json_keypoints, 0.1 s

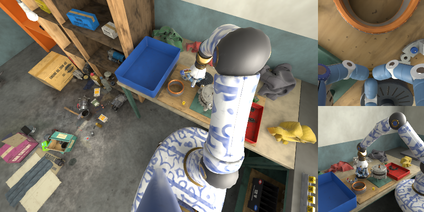R 480 204 75, -1 0 -100, 98 19 -1, 7, tips 0 -12 132, 10 5 133, -10 6 132. Base. Camera -8 179 711, 35 19 -92, 48 -88 0
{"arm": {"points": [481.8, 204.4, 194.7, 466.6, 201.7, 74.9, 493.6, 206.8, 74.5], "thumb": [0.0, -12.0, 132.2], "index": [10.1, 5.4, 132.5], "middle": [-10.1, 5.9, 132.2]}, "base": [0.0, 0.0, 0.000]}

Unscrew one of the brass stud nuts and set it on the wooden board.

{"arm": {"points": [479.8, 204.2, 160.5, 469.5, 204.9, 40.5, 489.4, 202.9, 40.4], "thumb": [0.0, -7.0, 128.3], "index": [4.2, 2.4, 128.6], "middle": [-4.0, 1.0, 127.2]}, "base": [-0.1, -0.2, 0.000]}
